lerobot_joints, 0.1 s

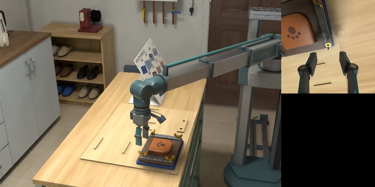R joints 35 92 260 260 0 -92 68, 852 -563 131, 0 -1 -100, 97 -23 0, 50. Torso joints 676. Base. Camera 2163 -218 996, -87 -23 -43, -25 97 -2
{"j1.pos": 35.0, "j2.pos": 92.5, "j3.pos": 260.4, "j4.pos": 260.1, "j5.pos": -0.4, "j6.pos": -92.4, "j7.pos": 68.2, "grip.pos": 52, "t1.pos": 676.2, "forward.pos": 0.0, "left.pos": 0.0, "turn_left.pos": 0.0}

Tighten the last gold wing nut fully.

{"j1.pos": 35.0, "j2.pos": 94.2, "j3.pos": 261.4, "j4.pos": 261.2, "j5.pos": -0.4, "j6.pos": -94.2, "j7.pos": 68.2, "grip.pos": 52, "t1.pos": 676.1, "forward.pos": 0.1, "left.pos": 0.0, "turn_left.pos": 0.0}
